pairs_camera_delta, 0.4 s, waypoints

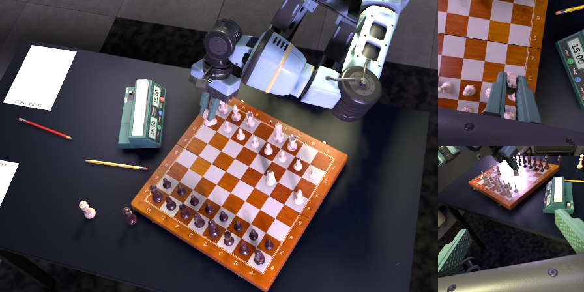R -145 -518 1397, 31 95 -10, -95 30 -8, 110. L -27 -81 1301, -18 73 66, -79 -51 35, 13. Base. Camera 1232, -8 -47 -88

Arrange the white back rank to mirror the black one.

R: position x=+0 y=+0 z=+0 rotation rx=+0.0 ry=+0.0 rz=+0.0 | L: position x=+114 y=-5 z=-6 rotation rx=+0.7 ry=+2.0 rz=+3.5 grip=-13 | base forward=+0 left=+0 turn_left=+0.0
